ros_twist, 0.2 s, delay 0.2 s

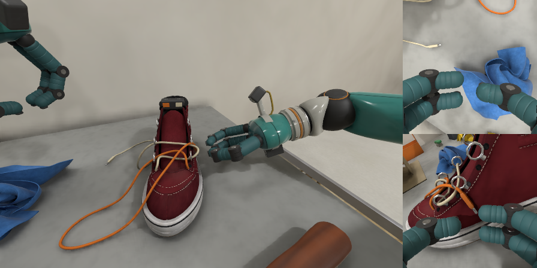R 460 -87 864, 10 94 -31, 92 -21 -32, 16, tips 0 -17 129, 12 16 130, -12 16 131. L 479 172 962, 7 -1 -100, -81 59 -6, 12, tips 0 15 129, 12 -14 130, -12 -14 131. Base. Head -12 30. Camera 197 -19 1060, 85 -18 -50, -21 -98 0

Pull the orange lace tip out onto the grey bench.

right_twist: {linear: {x: 0.009, y: 0.040, z: -0.012}, angular: {x: -0.09, y: -0.06, z: 0.00}}
right_gripper: {position: 0.016}
right_thumb: {thumb_x: 0.000, thumb_y: 0.000, thumb_z: 0.000}
right_index: {index_x: 0.000, index_y: 0.000, index_z: 0.000}
right_middle: {middle_x: 0.000, middle_y: 0.000, middle_z: 0.000}
left_twist: {linear: {x: 0.000, y: 0.000, z: 0.000}, angular: {x: 0.00, y: 0.00, z: 0.00}}
left_gripper: {position: 0.012}
left_thumb: {thumb_x: 0.000, thumb_y: 0.000, thumb_z: 0.000}
left_index: {index_x: 0.000, index_y: 0.000, index_z: 0.000}
left_middle: {middle_x: 0.000, middle_y: 0.000, middle_z: 0.000}
cmd_vel: {linear: {x: 0.000, y: 0.000}, angular: {z: 0.00}}
head: {pan: 0.00, tilt: 0.00}
